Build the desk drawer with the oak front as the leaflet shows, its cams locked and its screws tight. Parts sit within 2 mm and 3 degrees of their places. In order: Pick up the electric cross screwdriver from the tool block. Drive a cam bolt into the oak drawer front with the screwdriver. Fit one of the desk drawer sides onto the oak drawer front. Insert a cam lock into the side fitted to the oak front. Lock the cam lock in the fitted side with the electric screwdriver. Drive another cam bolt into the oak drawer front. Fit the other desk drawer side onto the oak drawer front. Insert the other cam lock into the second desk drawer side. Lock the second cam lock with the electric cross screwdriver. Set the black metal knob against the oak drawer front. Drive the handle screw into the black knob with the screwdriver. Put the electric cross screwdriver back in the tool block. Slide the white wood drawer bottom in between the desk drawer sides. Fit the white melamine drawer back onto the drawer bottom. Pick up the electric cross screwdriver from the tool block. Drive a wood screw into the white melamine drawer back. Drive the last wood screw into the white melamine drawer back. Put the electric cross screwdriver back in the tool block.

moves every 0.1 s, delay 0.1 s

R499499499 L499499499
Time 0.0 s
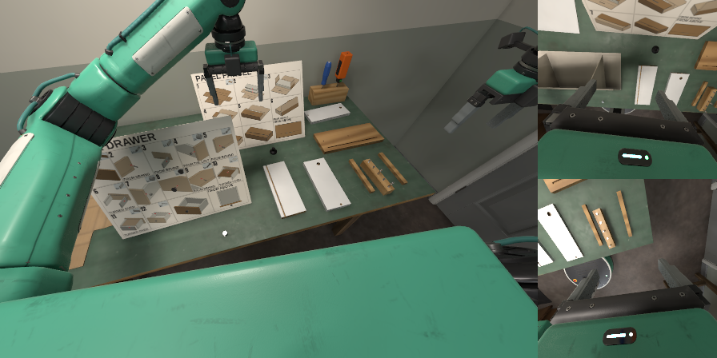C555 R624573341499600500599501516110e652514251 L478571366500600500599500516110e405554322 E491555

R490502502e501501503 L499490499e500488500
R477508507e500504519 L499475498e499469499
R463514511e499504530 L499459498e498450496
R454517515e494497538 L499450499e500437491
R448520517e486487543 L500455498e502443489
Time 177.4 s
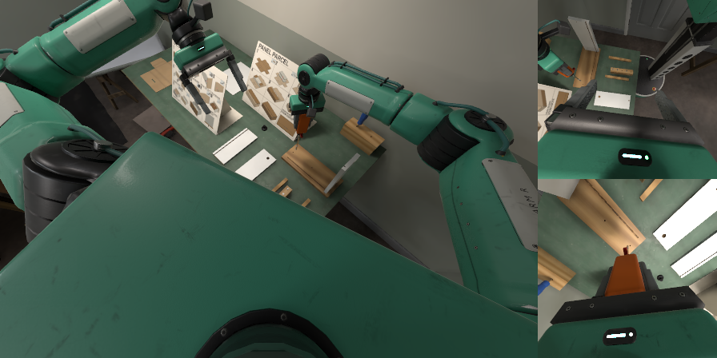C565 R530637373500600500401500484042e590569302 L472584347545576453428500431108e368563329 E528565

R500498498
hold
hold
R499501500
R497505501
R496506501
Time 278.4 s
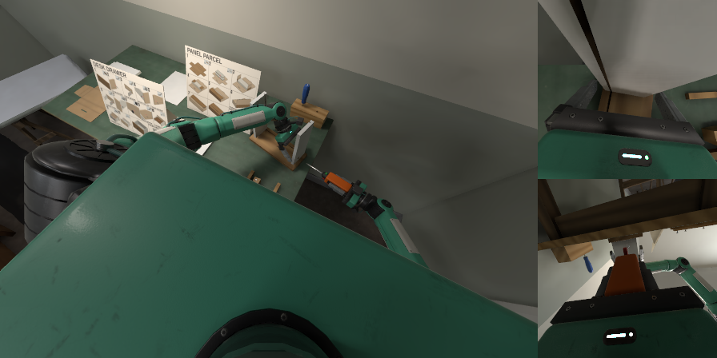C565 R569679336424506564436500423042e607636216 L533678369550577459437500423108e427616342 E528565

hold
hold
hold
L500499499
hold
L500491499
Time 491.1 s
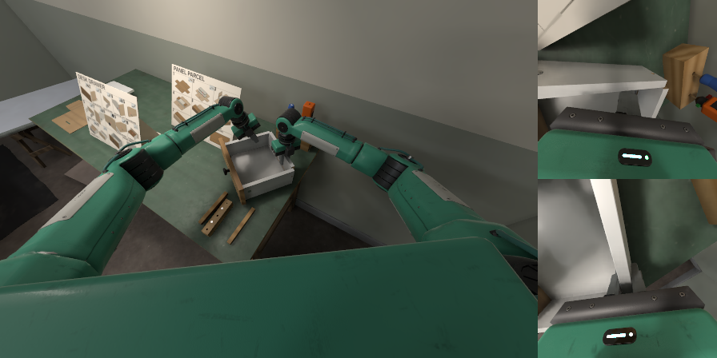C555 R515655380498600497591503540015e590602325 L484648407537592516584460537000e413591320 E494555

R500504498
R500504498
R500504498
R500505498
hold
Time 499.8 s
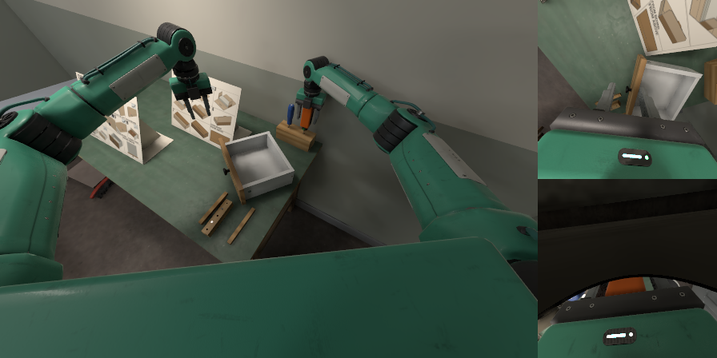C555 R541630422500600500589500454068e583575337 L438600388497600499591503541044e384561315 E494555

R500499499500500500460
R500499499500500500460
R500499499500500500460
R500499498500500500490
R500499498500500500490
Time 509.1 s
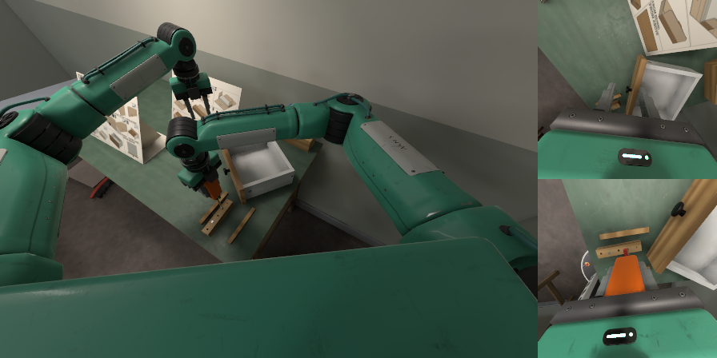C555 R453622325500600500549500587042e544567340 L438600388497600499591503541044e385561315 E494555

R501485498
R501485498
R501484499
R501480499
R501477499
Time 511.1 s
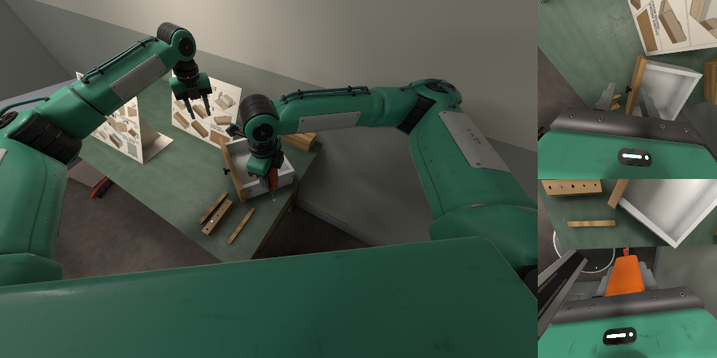C555 R502610326510599504536493593042e585559340 L438600388497600499591503541044e384561315 E494555

R549522509514494493500 L503499499
R546528509516493493500 L515503497
R544532509518492492500 L530507495
R541534509520492492500e523510488 L545511494
R539535508521492493500e520511488 L554513493
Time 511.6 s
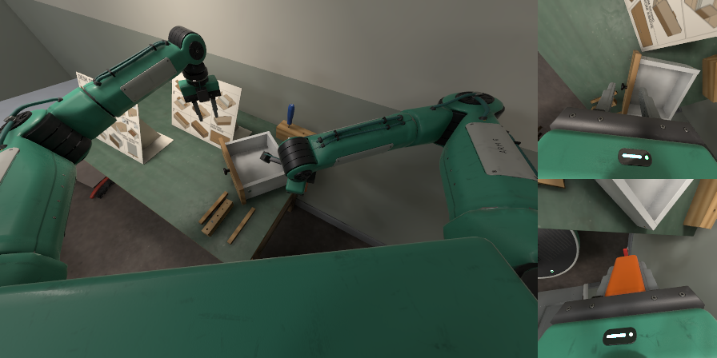C555 R525623331519593530523466591042e605562332 L445601387497600499591503541044e388563317 E494555

R538535505521492493500 L558515492
R537534502522491493500 L558516492e539509515
R535532498523489493500 L557518493500500500500e541506514
R532528493523487494500e520526481 L555520493
R524520485523485496500e522533475 L554522492500500500500
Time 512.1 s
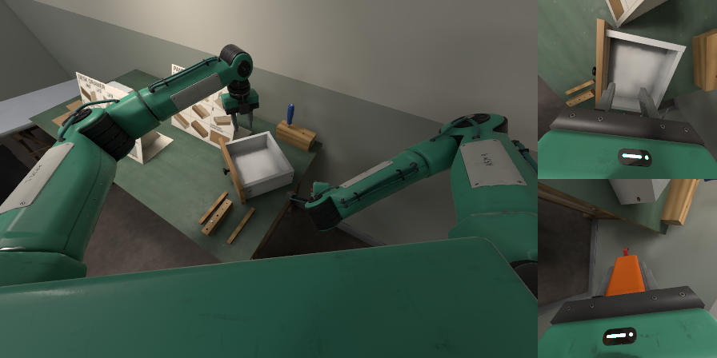C555 R546644334520567571501427569042e614570325 L478611384496600499591504541044e406567325 E494555

R514513477522484498500e521535472 L554523492
R502506471521482499500e517534473 L554525493
R494503470520481500500e515531473 L552527493
R488502473519480501500e514526474 L545532494
R485502476519479502500e513520475 L537536495
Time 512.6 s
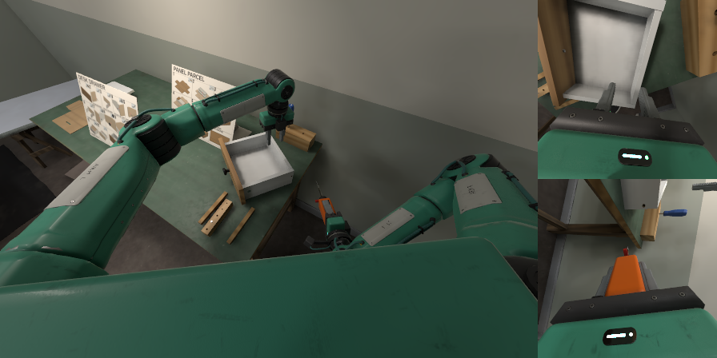C555 R549649322495534594483407533042e624588312 L507626381496600499591504541044e430573328 E494555

R484503480518479503500e513516475 L521536496
R484505484517480504500e512512478 L506529498
R486505489514483503500e510508483 L498517499
R489504494510487502500e508504487
R494502497506493501500e505502493
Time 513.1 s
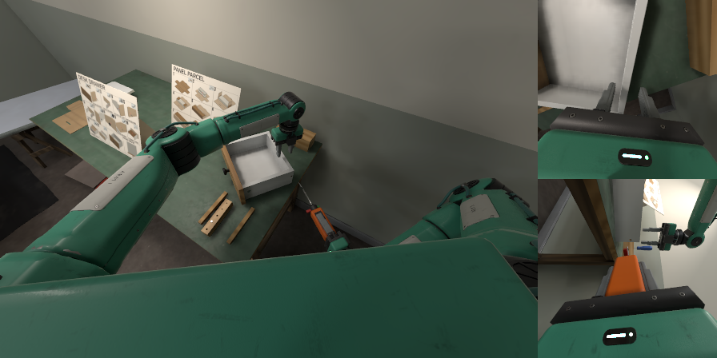C555 R542651314461504592483401498042e630597300 L514640380496600499591504541044e440580327 E494555

hold
hold
hold
hold
hold
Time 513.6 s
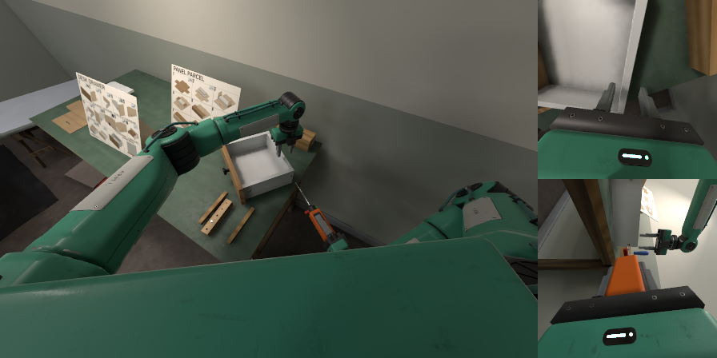C555 R542652314458501591484402494042e632597298 L514640380496600499591504541044e440580327 E494555

R497499500 L498499498
L497499498
hold
hold
hold
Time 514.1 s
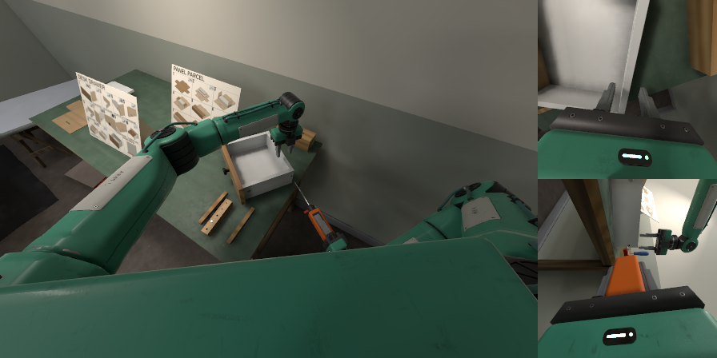C555 R541652314458501591484402494042e631598298 L514640380496600499591504541044e439580327 E494555

R498498501 L499510499499500500487
R497497504e503499496 L498522499
R497497505e505499493 L498528498
R497498504e505500493 L498526497
R496498504e504500495 L498522497500500500500
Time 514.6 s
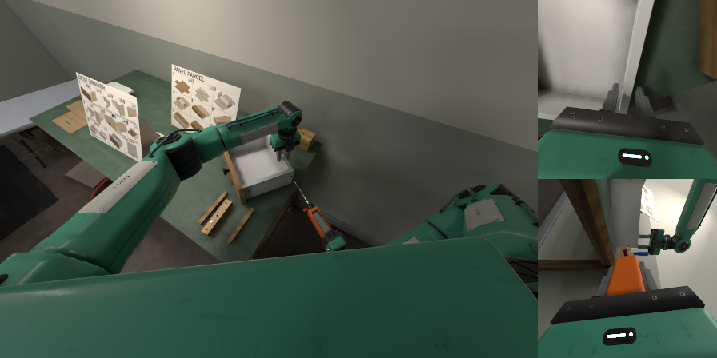C555 R540652316458501591484401494042e632598296 L513648380496600498591504541031e441584325 E494555

R497497505e504500495 L498517498
R497497505e504499495 L499514499
R497497504e503500495 L499511499
L498506499
hold
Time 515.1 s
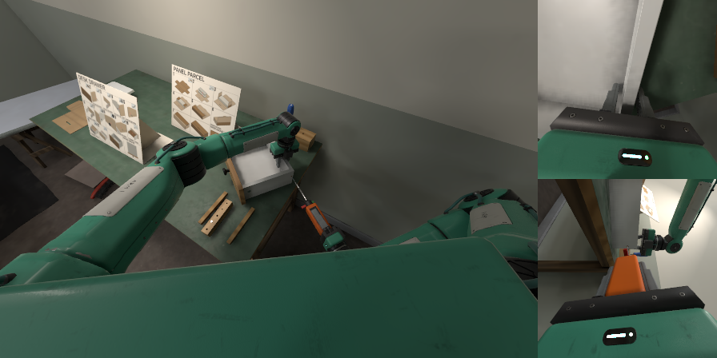C555 R539651319458501591484402494042e634598294 L513659379496600498591505541031e442589324 E494555

hold
hold
L500499499
L500499499500500499469
hold
hold
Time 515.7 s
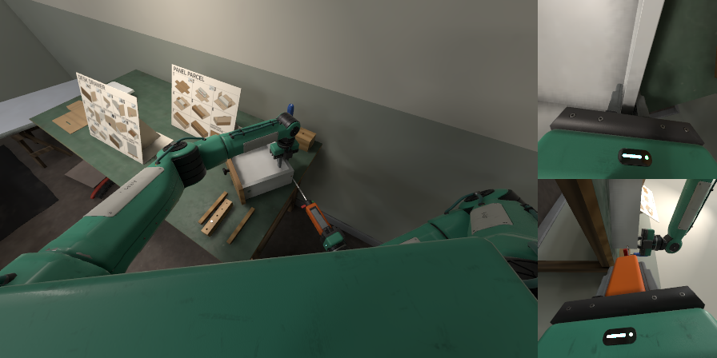C555 R539651319458501591484402494042e634598293 L513659380497600498591504541015e442589324 E494555

hold
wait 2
R499499500
R499499501e503500496
R498498503e504501494
R498498503e504501494
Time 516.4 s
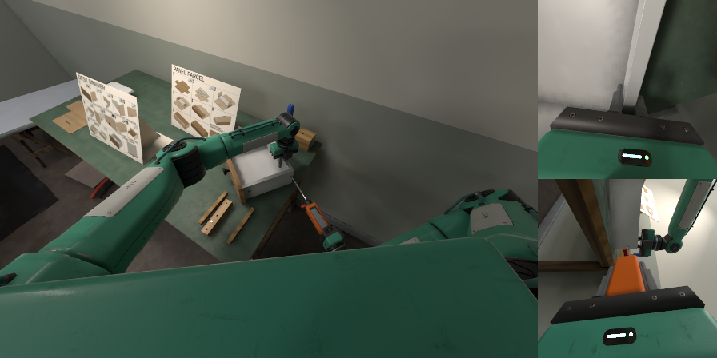C555 R539651319458501591484401494042e634598293 L513659380497600498591504541015e442589324 E494555

R498499503e502500496
R498499503
R497498504
R497498504
R497499504
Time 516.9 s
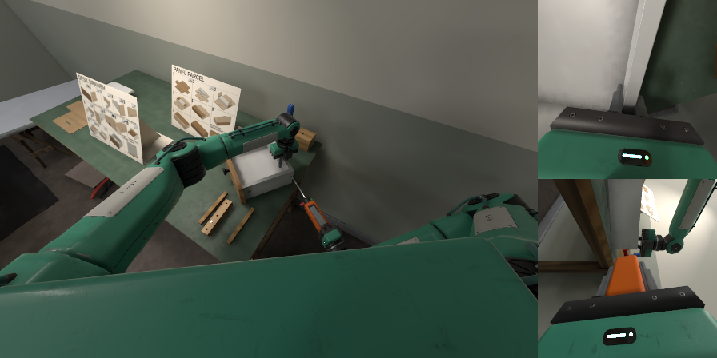C555 R538651322458501591484401494042e635599291 L513659380497600498591504541015e442589324 E494555

R497499504
R497498504
R497498504
R497498504
R496499504
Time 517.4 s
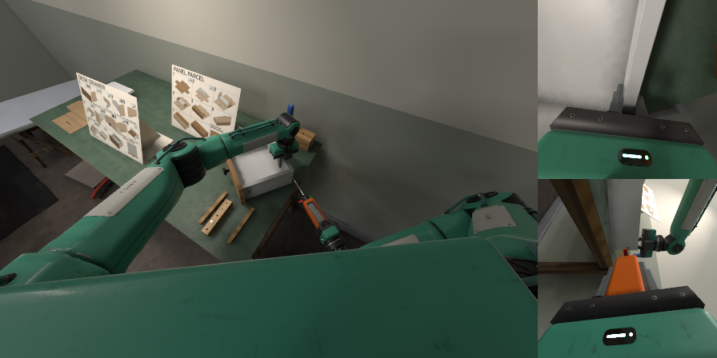C555 R537651325458501591484402494042e634599292 L513659380497600498591504541015e442589324 E494555

R499499499
hold
hold
hold
hold
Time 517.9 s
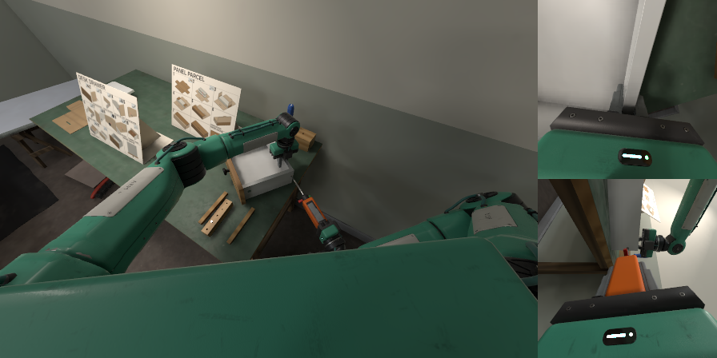C555 R537651325458501591484401494042e634599292 L513659380497600498591504541015e442589324 E494555

hold
hold
hold
R498498500
R498498503
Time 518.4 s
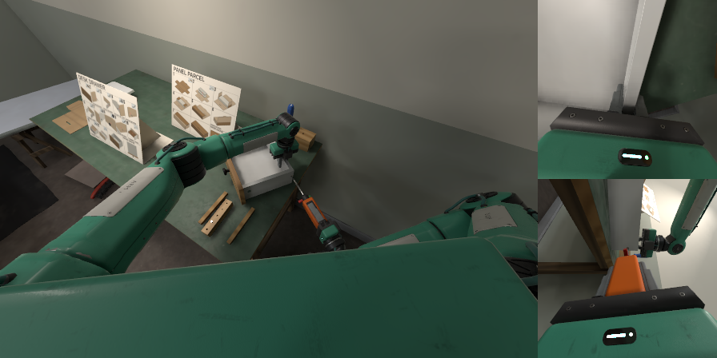C555 R537651325458501591484402494042e634599292 L513659380497600498591504541015e442589324 E494555

R497498504
R497498505
R497498504
hold
hold
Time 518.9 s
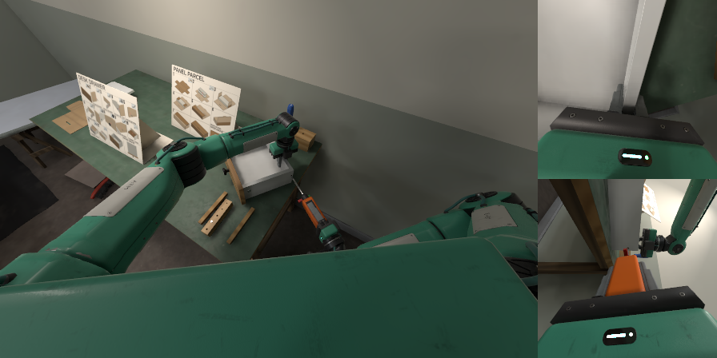C555 R536651325458501591484402494042e634599292 L513659380496600498591504541015e442589324 E494555

hold
R497498504
hold
hold
hold
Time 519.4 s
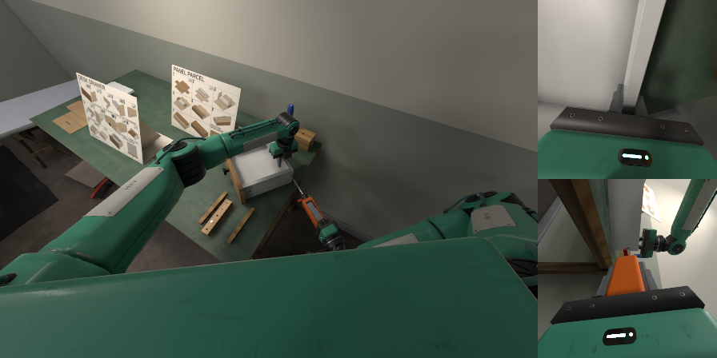C555 R536652326458501591484402494042e634599293 L513659380496600498591504541015e442589324 E494555

hold
hold
hold
hold
R497498504
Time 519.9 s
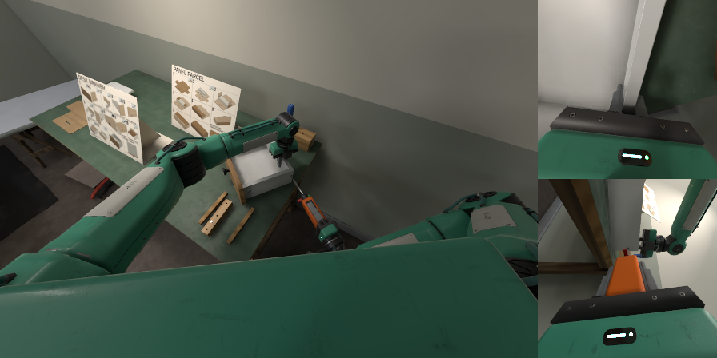C555 R536652326458501591484402494042e634599293 L513659380496600498591504541015e442589324 E494555

hold
hold
hold
hold
hold
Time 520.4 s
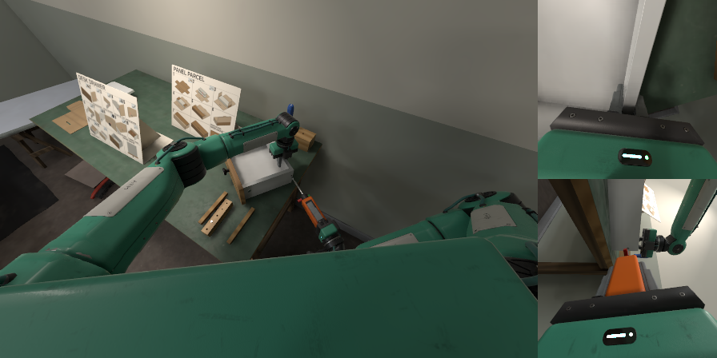C555 R536652326458501591484402493042e634599293 L513659380496600498591504541015e442589324 E494555

hold
hold
hold
hold
hold
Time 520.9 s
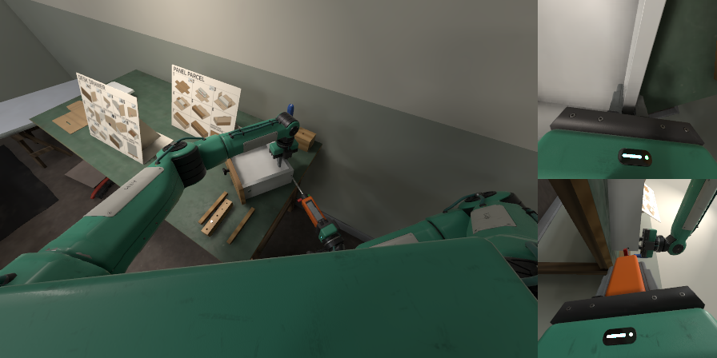C555 R536652326458501591484402493042e634599293 L513659380496600498591504541015e442589324 E494555

hold
hold
hold
hold
hold
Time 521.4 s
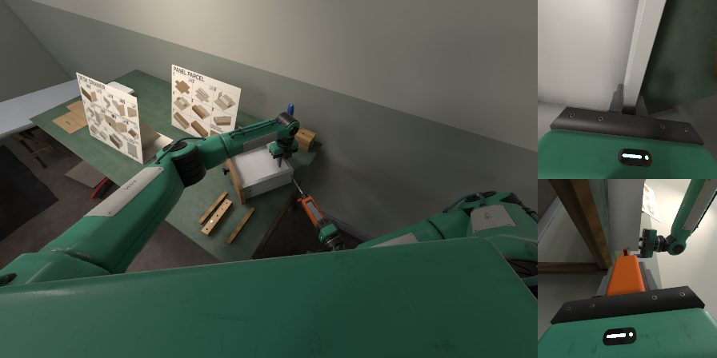C555 R536652326458501591484402493042e634599293 L513659380496600498591504541015e442589324 E494555

hold
hold
hold
hold
hold
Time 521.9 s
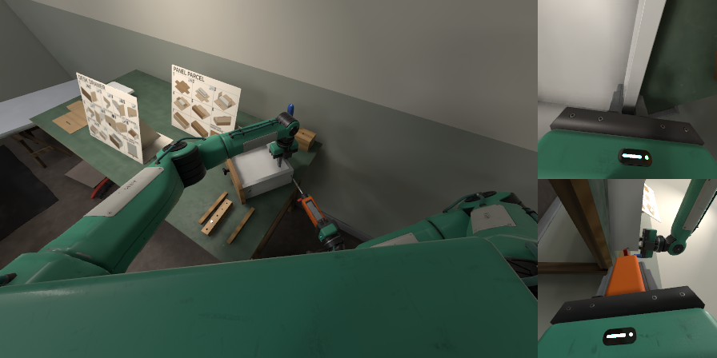C555 R536652326458501591484402493042e634599293 L513659380496600498591504541015e442589324 E494555

hold
hold
hold
hold
hold
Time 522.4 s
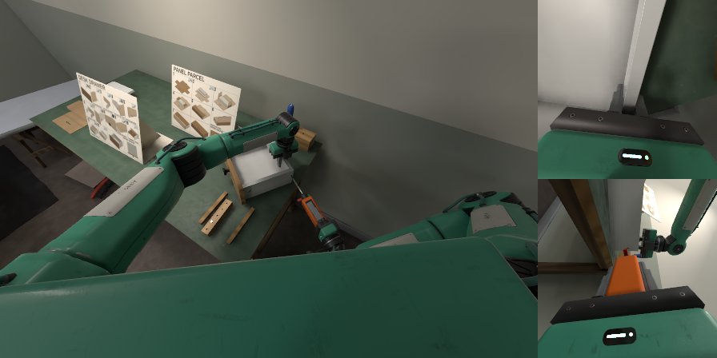C555 R536652326458501591484402493042e634599293 L513659380496600498591504541015e442589324 E494555

hold
hold
hold
hold
hold
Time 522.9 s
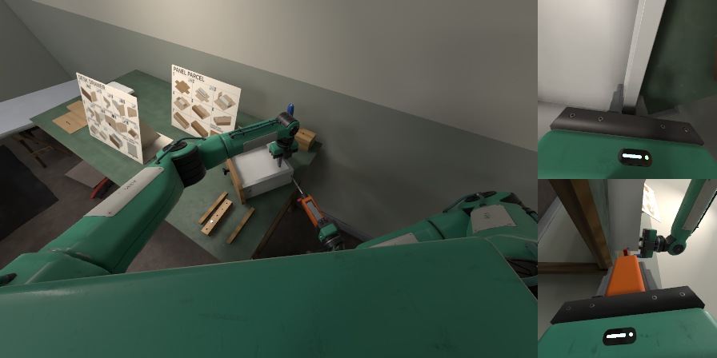C555 R536652326458501591484402493042e634599293 L513659380496600498591504541015e442589324 E494555

hold
hold
hold
hold
hold
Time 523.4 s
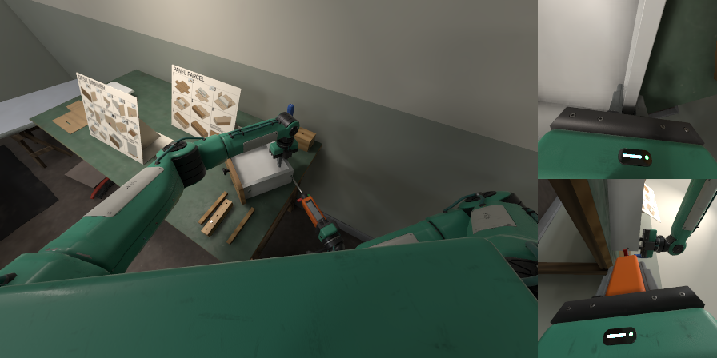C555 R536652326458501591484402493042e634599293 L513659380496600498591504541015e442589324 E494555

hold
hold
hold
hold
hold
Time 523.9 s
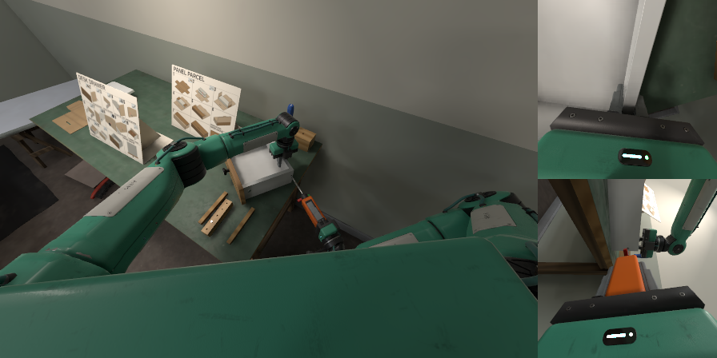C555 R536652326458501591484402493042e634599293 L513659380496600498591504541015e442589324 E494555

hold
hold
hold
hold
hold
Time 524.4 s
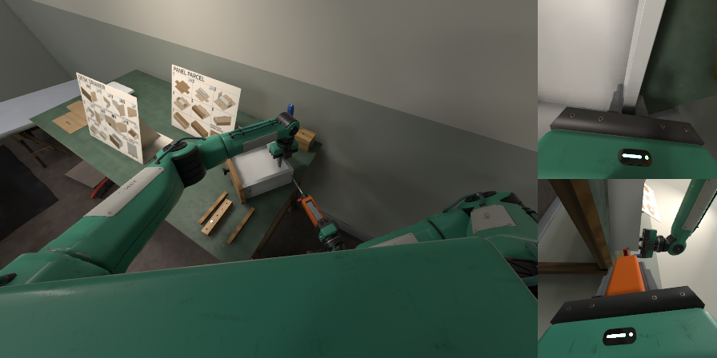C555 R536652326458501591484402493042e634599293 L513659380496600498591504541015e442589324 E494555

hold
hold
R497498503
R497498505
R496498506
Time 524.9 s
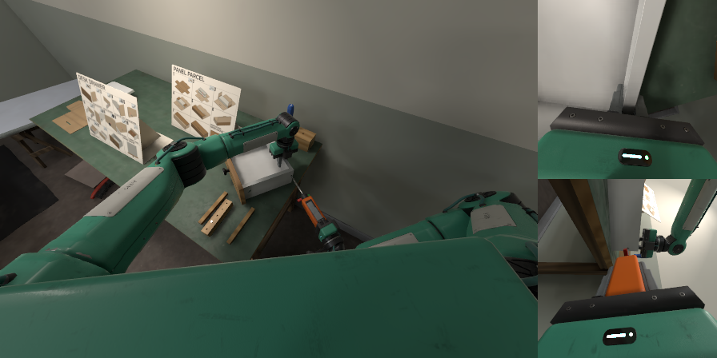C555 R536652326458501591484402493042e634599293 L513659380496600498591504541015e442589324 E494555

R496497507
hold
hold
R496498506
R496498507
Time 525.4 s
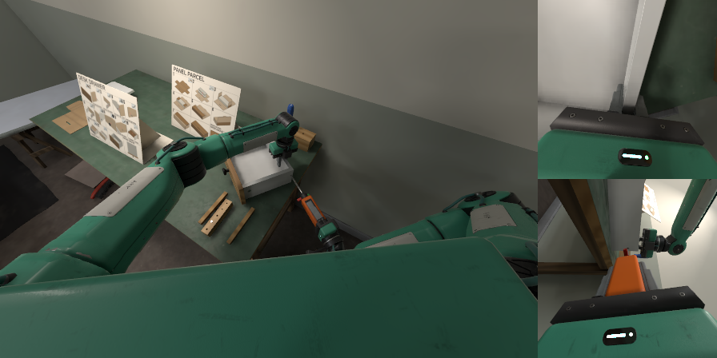C555 R536651327458501591483402494042e634599293 L512659381496600498591504541015e442589324 E494555

hold
hold
hold
R496497507
hold
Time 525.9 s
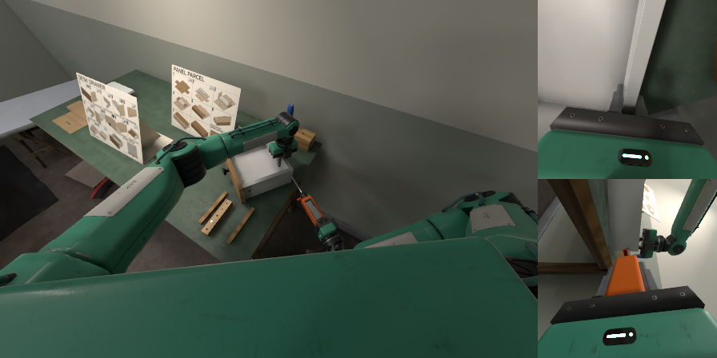C555 R535652327458501591484402493042e633599293 L512659381496600498591504541015e442589324 E494555

hold
hold
hold
hold
R496498506
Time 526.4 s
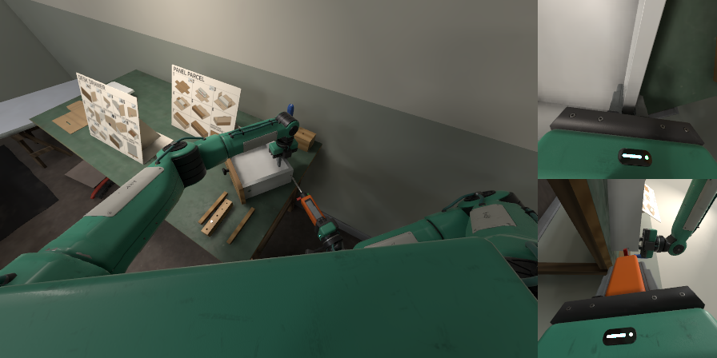C555 R535652327458501591483402493042e633599293 L512659381496600498591504542015e442589324 E494555

R496498507
hold
hold
R496497507
hold
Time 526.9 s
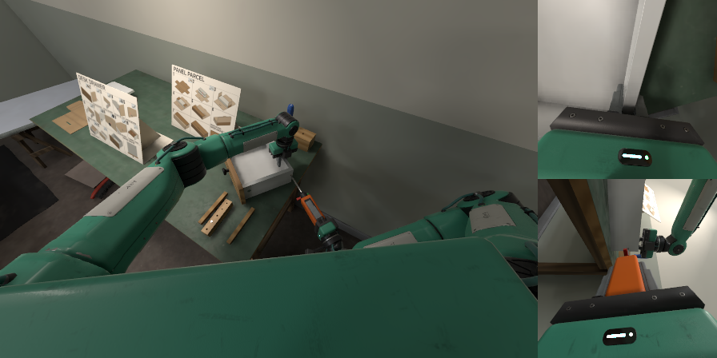C555 R535652328458501591483402493042e633600293 L512659381496600498591504542015e442589324 E494555

hold
hold
R496497507
hold
R496498507
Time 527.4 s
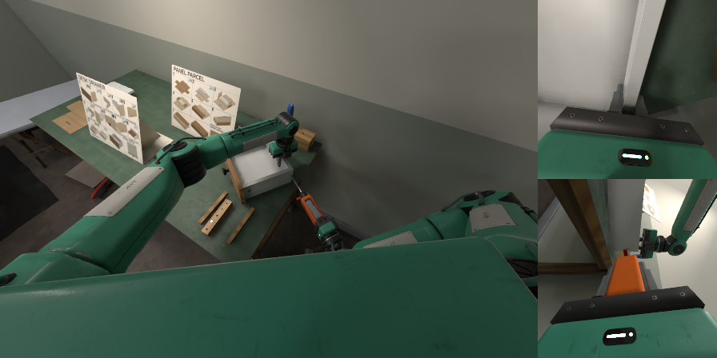C555 R535652328458501591483402493042e633599293 L512659381496600498591504542015e442589324 E494555

R496498507
hold
R496497507
hold
hold
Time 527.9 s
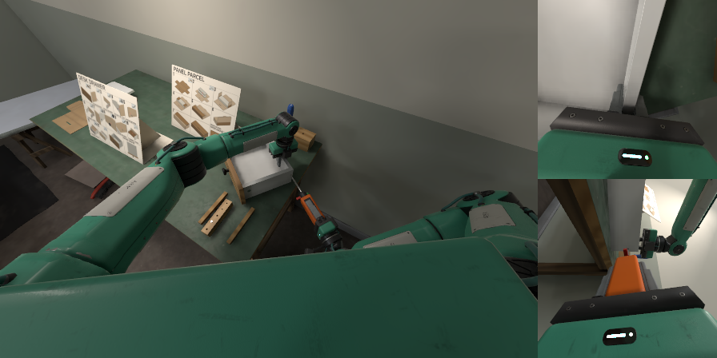C555 R535652328458501591483402493042e633600293 L512659381496600498591504542015e442589324 E494555

hold
hold
hold
R496497507
hold
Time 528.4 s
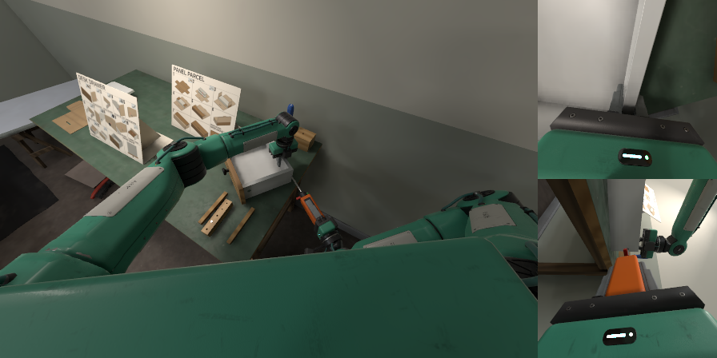C555 R535652328458501591483402493042e633599293 L512659381496600498591504542015e442589324 E494555

hold
hold
R496498507
hold
hold
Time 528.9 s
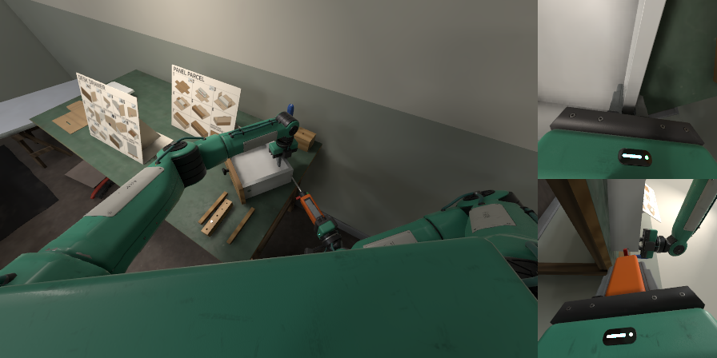C555 R535652328458501591483402493042e633600294 L512659381496600498591505542015e442589324 E494555

R496497507
hold
hold
hold
R496497507
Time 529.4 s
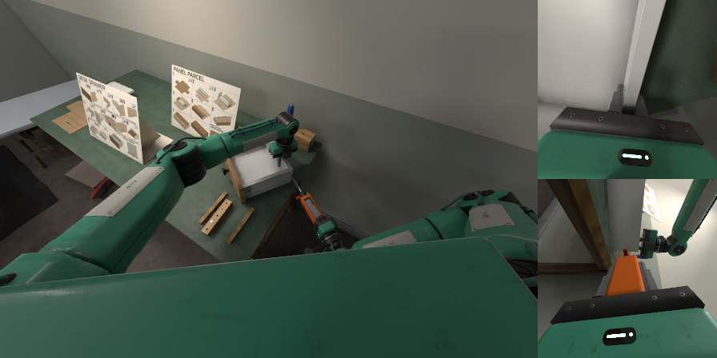C555 R535652329458501591483402493042e633600294 L512659381496600498591505542015e442589324 E494555

hold
R496498507
hold
hold
R496497507
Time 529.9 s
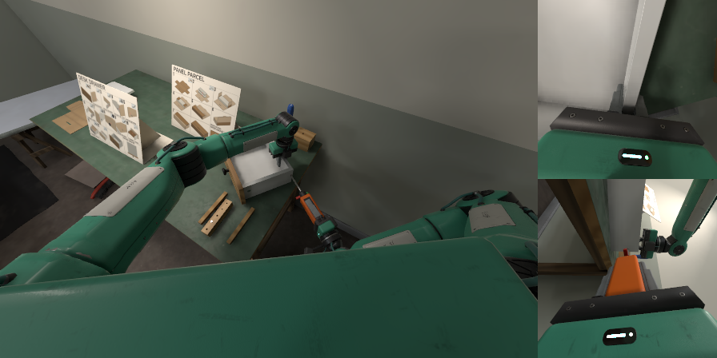C555 R535652329458501591483402493042e633600294 L512659381496600498591505542015e442589324 E494555

hold
hold
hold
hold
hold
